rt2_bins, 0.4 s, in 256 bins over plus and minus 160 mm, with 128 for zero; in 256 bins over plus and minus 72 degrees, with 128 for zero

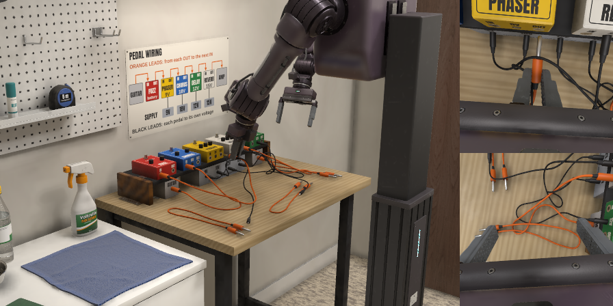R 441 -272 184, -10 46 -88, 98 21 0, 110. L 515 -30 100, 31 0 -95, -1 -100 0, 13. Base. Camera -833 1640 741, 61 -74 -28, -77 -64 1

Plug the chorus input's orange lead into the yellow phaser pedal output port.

0 128 128 128 128 128 128 1 128 129 128 128 128 128 255 128 128 128
